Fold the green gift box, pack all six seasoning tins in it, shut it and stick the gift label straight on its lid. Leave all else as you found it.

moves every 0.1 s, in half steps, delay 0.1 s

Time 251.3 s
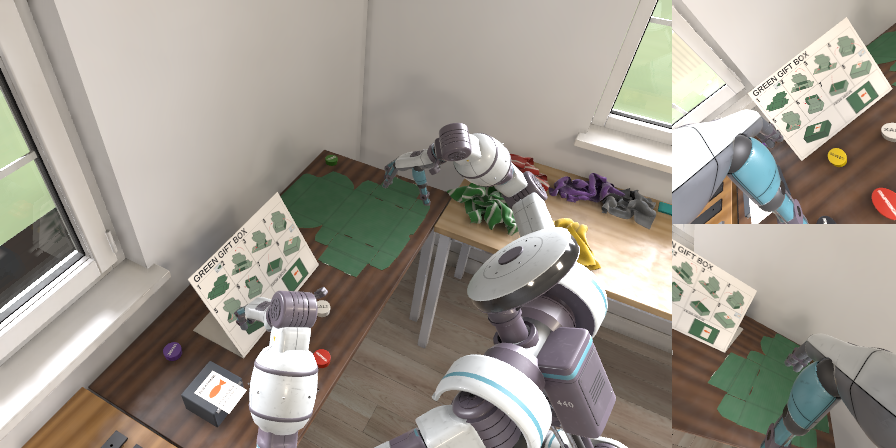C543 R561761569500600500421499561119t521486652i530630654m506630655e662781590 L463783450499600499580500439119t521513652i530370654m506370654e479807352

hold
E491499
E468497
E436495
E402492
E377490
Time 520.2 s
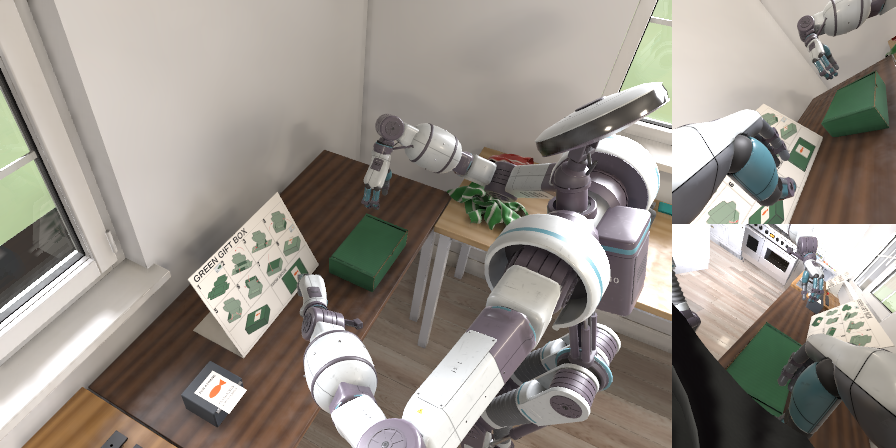C543 R541793595504600506448507415052t522509654i530581655m506582655e650780604 L487796489477589539516543411030t522467653i530417654m506417655e531719343

Rt500511500 L497502485502496501500
Rt500511500 L497500485502496501500e512500491
Rt500511500 L497502485502496501500e512502491
Rt500511500 L495500486504496501500e516510489
Rt500507500 L495502486503494500500e518512486
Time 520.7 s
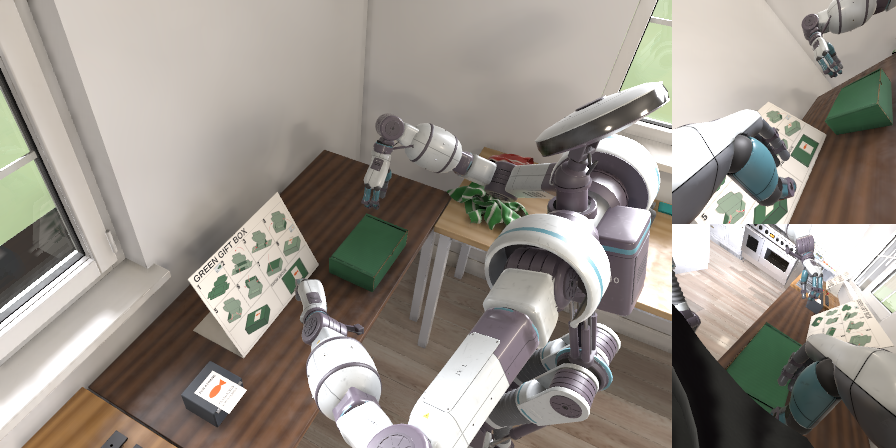C543 R541793595504600506448507415035t522526654i530581655m506582655e650780604 L485796485475588541519545413030t522467653i530417654m506417655e534718340

Rt500506500 L495500484502494501500
Rt500505499i500498499m500498499 L492500474503492502500
Rt500510497i500494498m500496498 L488502460508490503500
Rt499502500i500501500m499500500 L485502451508488503500
L485502451508486503500
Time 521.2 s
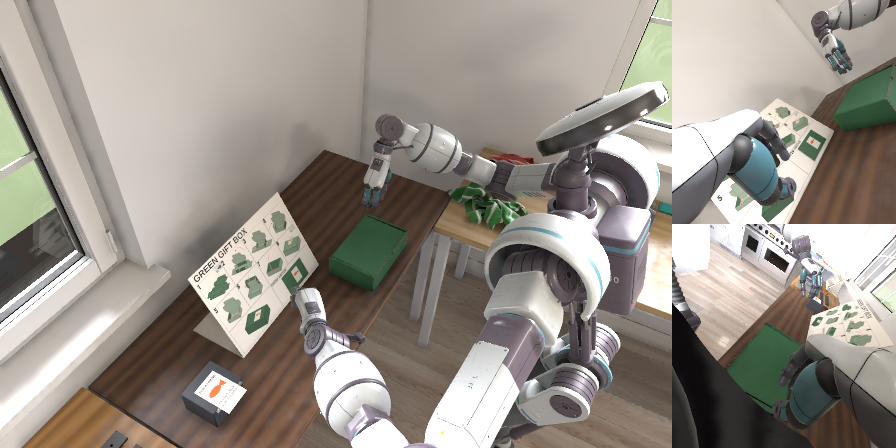C543 R541793596504600506448507415020t522538652i530578653m506579653e650780604 L482796477470585543525550417030t522467653i530417654m506417655e546725333

Rm500502501 L482502441509482505500
L474502419514476505500
L470502401518472506500
L471504397517472508500
L470504398517472508500
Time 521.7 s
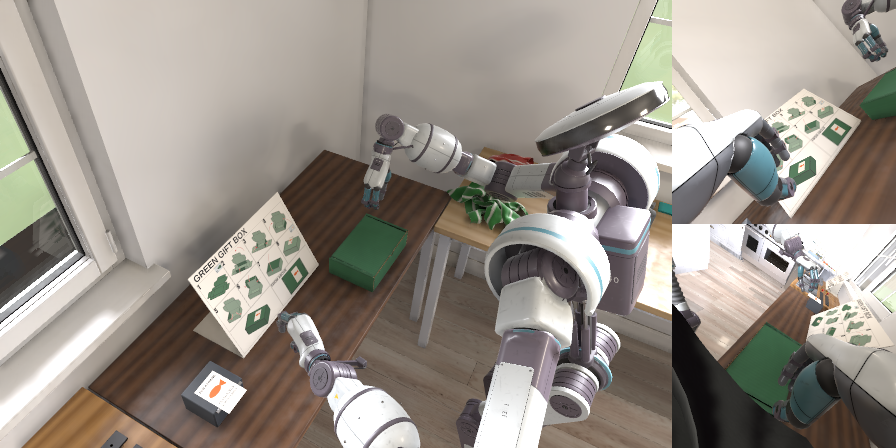C543 R541793595504600506448507415026t521534653i530581654m506581654e650780604 L475796454456578545539562432030t522467653i530417654m506417655e575742324

L469504400518470506500
L467506402518470506500
L469504403517470508500
L467506402517470508500
L467504402517472508500
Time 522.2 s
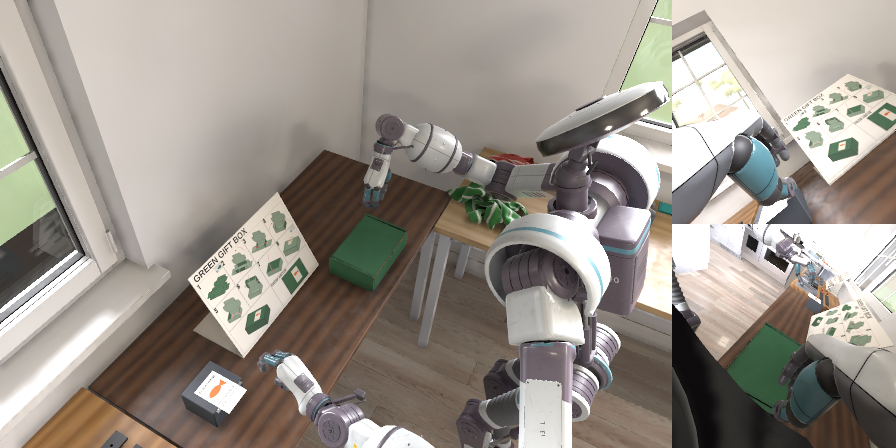C543 R541793595504600506448507415026t521534653i530581654m506581654e650780604 L466797427440567543550574455030t522467653i530417654m506417655e602761327

L468518417515474507500
L466538446511480506500
L468552476506488502500
L474550498
L484538508
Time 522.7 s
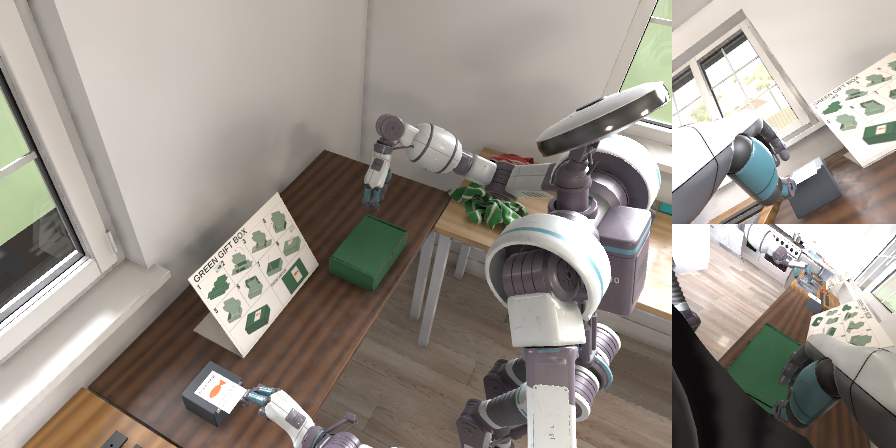C543 R541793595504600506448507415026t521534653i530581654m506581654e650780604 L458805413432562540553579469030t522467653i530417654m506417655e609774335

L494516505
hold
hold
hold
hold
